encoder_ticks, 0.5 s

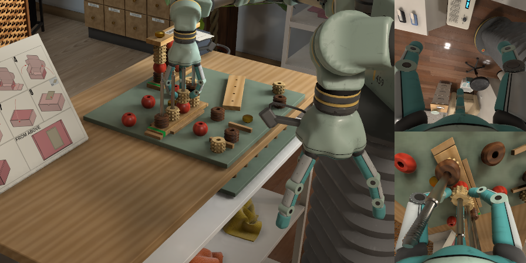R joints 81 74 -89 95 -123 99 86, 439 -489 93, 0 0 -100, 10 100 0, 39, tips 0 -28 146, 23 13 146, -24 14 146. L joints -22 126 28 115 -86 92 -81, 390 357 310, 0 0 -100, 0 -100 0, 142, tips 0 82 147, 71 -41 147, -71 -41 147. Torso joints 426. Base. Camera 731 1064 826, -19 -86 -48, -98 19 3
2968,2890,1033,3127,643,3169,3031,39,0,-28,146,23,13,146,-24,14,146,1796,3487,2363,3351,1065,3099,1130,142,0,82,147,71,-41,147,-71,-41,147,426,0,0,2048

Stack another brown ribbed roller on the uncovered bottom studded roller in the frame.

3123,2908,1048,3160,591,3394,2930,60,0,-38,146,33,19,146,-33,19,146,1797,3487,2363,3352,1065,3099,1130,142,0,82,147,71,-41,147,-71,-41,147,426,0,0,2048
